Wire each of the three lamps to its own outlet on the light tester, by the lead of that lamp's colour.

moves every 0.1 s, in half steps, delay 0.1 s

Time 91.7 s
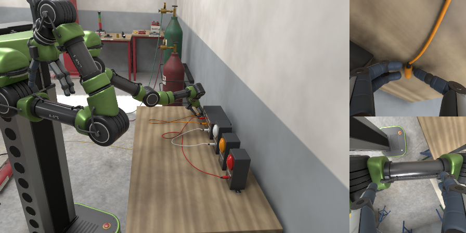C527 R411581448499600500595501469126t500425646i512574647m488574647e459604430 L553707668529595513434510575018t500518629i512483631m488482631e473650606

Lt500496501i500505500m500505500
Lt500496501i500505500m500505500
Lt500495501i500505500m500505500
Lt500501500i500500499m500505500
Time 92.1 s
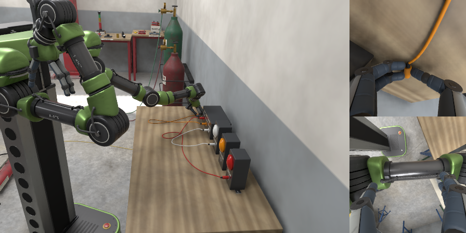C527 R411581447499600500595501469126t500425646i512574647m488574647e459604430 L553707668529595513434510575008t500513630i512487631m488488631e473650606

Lt500495496i500504497m500504497
Lt500486489i500511493m500511493
Lt500478482i500517490m500516488
Lt500479483i500518489m500519487
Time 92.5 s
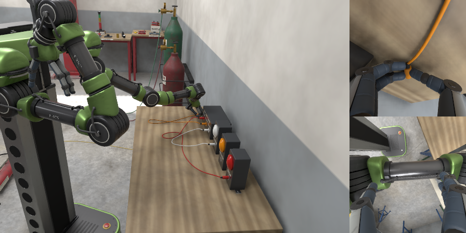C527 R411581448499600500595501469126t500425646i512574647m488574647e459604430 L553708668529595513434510575005t500511627i512488630m488489631e473650606

Li500519488m500519487
hold
hold
hold
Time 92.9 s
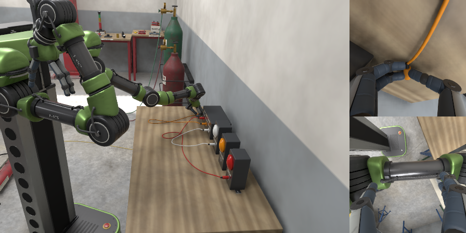C527 R411581448499600500595501469126t500425646i512574647m488574647e459604430 L553708668529595513434510575004t500509626i512489630m488488631e473650606

L498490499
L497480498
L487458491500504500500
L475440479497508501500
L460424455494514501500
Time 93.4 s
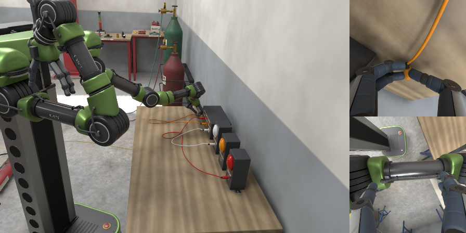C527 R411581448499600500595501469126t500425646i512574647m488574647e459604430 L553704668529595512435510575004t500509626i512489630m488488631e473651605

L448418426491522504500
L448424391491530504500
L457436366492536505500
L472452347495540504500
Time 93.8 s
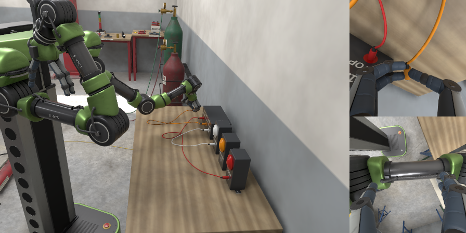C527 R411581448499600500595501469126t500425646i512574647m488574647e458604430 L546692656529596505444512582004t500509626i512489630m488488631e467660601

L483464337498542503500
L493476332501542503500
L502484330501542503500
L507490329502540501500
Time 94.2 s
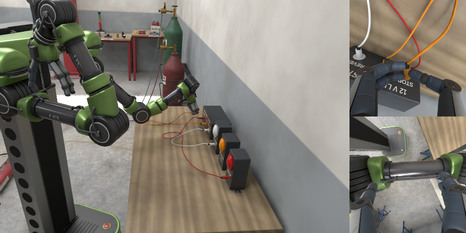C527 R411581447499600500595501469126t500425646i512574647m488574647e459604430 L544687630528596498464512593004t500509626i512489630m488488631e462669590

L510494328502538501500
L510498328503536499500
L512500329501536498500
L509504330501534498500
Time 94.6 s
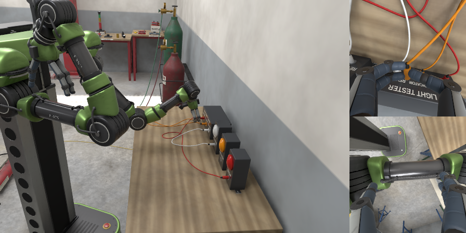C527 R411581447499600500595501469126t500425646i512574647m488574647e459604430 L545686603527596494484510598004t500509626i512489630m488488631e460673578

L511506331500532500500
L509508330498528499500
L509510330498524499500
L509514330497520498500
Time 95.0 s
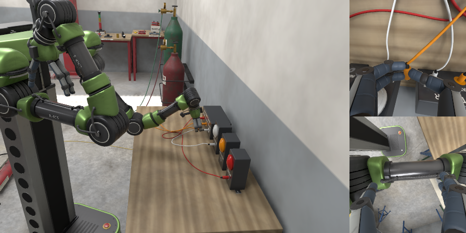C527 R411581447499600500595501469126t500425646i512574647m488574647e459604430 L548687576526596490501510599004t500509626i512489630m488488631e458675567

L509518333497516498500
L512522332494510498500
L515528336493504500500
L523534346493496500500
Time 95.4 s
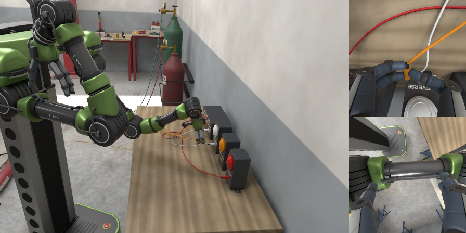C527 R411581447499600500595501469126t500425646i512574647m488574647e459604430 L550691549525596486509512599004t500509626i512489630m488488631e458674557

L533538362492488502500
L547538397493486500500
L555534433494488501500
L549524467496492500500
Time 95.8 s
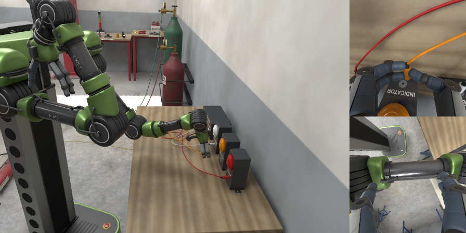C527 R411581447499600500595501469126t500425646i512574647m488574647e459604430 L556697528525595484504515599004t500509626i512489630m488488631e463669547

L539514487
L523506498
hold
hold
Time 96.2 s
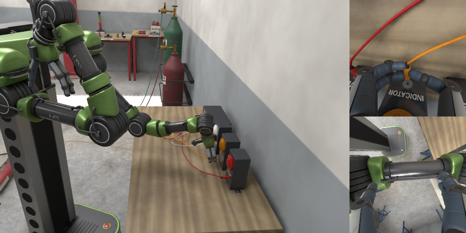C527 R411581447499600500595501469126t500425646i512574647m488574647e459604430 L562700525526595484501517599004t500509626i512489630m488488631e468664545

hold
L499498502
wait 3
L498500503
hold
hold
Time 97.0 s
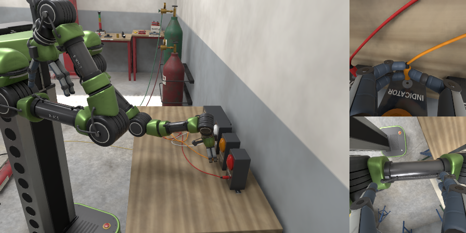C527 R411581447499600500595501469126t500425646i512574647m488574647e459604430 L562700525526595483501517599004t500509626i512489630m488488631e468664545

L499498502
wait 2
L504498500
L509498501
L516498501501500503500
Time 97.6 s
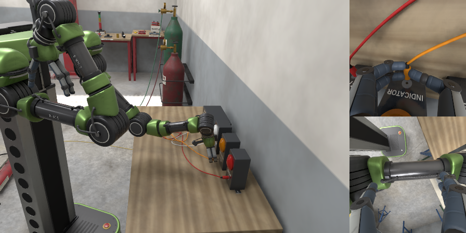C527 R411581447499600500595501469126t500425646i512574647m488574647e459604430 L563700525526595484501517599004t500509626i512489630m488488631e468663545

L521498501500498504500
L523496501
L522496502500500504500
L521496504
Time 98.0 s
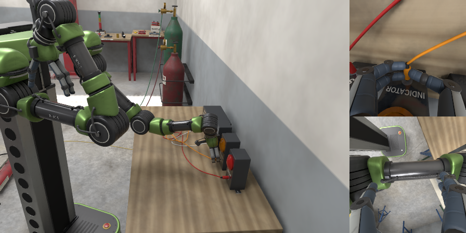C527 R411581447499600500595501469126t500425646i512574647m488574647e459604430 L566700525524596484500517599004t500509626i512489630m488488631e472660545

L521496504499500502500
L521496504499500502500
L521496504
hold
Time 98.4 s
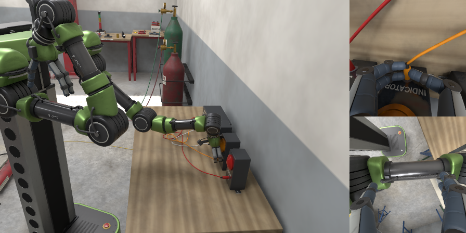C527 R410581447500600500595500469126t500425646i512574647m488574647e459604430 L568700526522596483500517599004t500509625i512488630m488488631e475656544

hold
hold
hold
Lt500482486i500518488m500519487
L512496503t500489492i500512492m500512491
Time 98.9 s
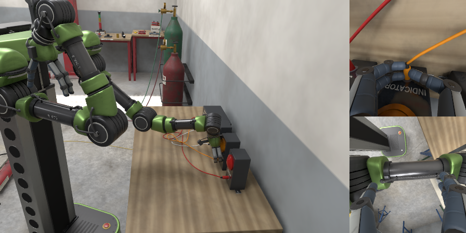C527 R410581447500600500595500469126t500425646i512574647m488574647e458604430 L568700526522596483501517599004t500509625i512488630m488488631e475656544

L508496503t500503500i500498498m500499497
L503496502t500514504i500489500m500489499
L493490500t500517505i500487501m500487500
L477484499501500503500t500515504i500488501m500487501
L456468495502502501500t500506501i500495501m500493501
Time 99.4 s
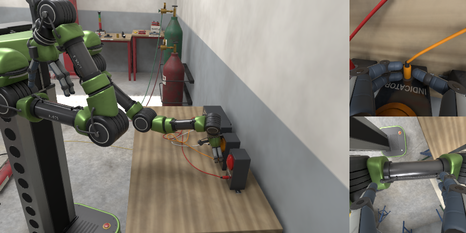C527 R411581447499600500595501469126t500425646i512574647m488574647e459604430 L569700526524596483501517599023t500520629i512480630m488481630e474657544

L437456491505504496500t500501500i500499500m500499500
L415440484508508479500t500499500i500501500
L398430478513510465500
L383424480510506452500t500499500m500501500
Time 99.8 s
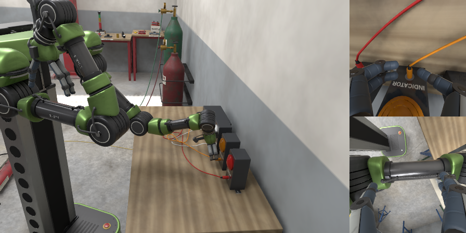C527 R411581447499600500595501469126t500425646i512574647m488574647e459604430 L561694524526595485503515599034t500526630i512475631m488475630e468663544

L375422487506500447500
L390436498498494451500
L413452506495494463500
L447474509495494478500
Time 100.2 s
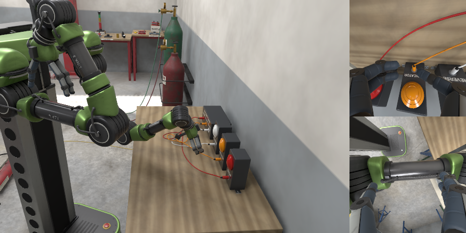C527 R410581447499600500595501469126t500425646i512574647m488574647e459604430 L543682521550586488508510599032t500525630i512476631m488476630e449678545

hold
L489496502
L497498501499500497500
L497498501
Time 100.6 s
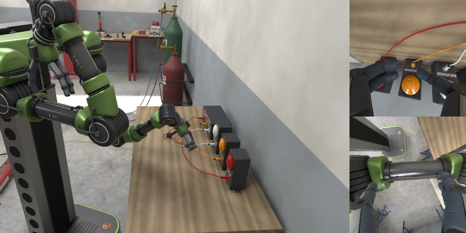C527 R411581447499600500595501469126t500425646i512574647m488574647e459604430 L537679522558580487506511599032t500525630i512476631m488476630e442682547

hold
hold
hold
hold
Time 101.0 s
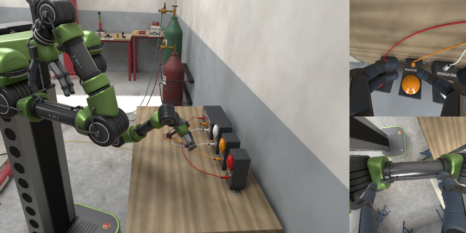C527 R410581447499600500595501469126t500425646i512574647m488574647e459604430 L537678522559580487507511599032t500525630i512476631m488476630e441682547

hold
hold
hold
hold
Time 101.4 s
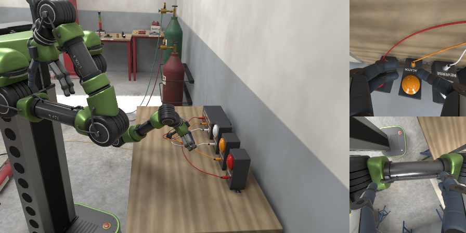C527 R411581447499600500595501469126t500425646i512574647m488574647e459604430 L537679522559580487507511599032t500525630i512476631m488476630e441682547

hold
hold
hold
hold
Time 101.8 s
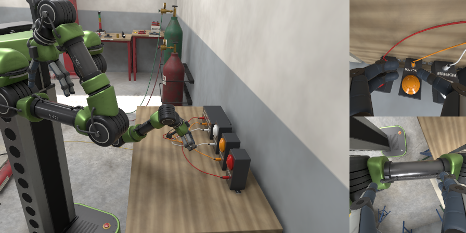C527 R411581447499600500595501469126t500425646i512574647m488574647e459604430 L537679522559580487507511599032t500525630i512476631m488476630e441682547

done
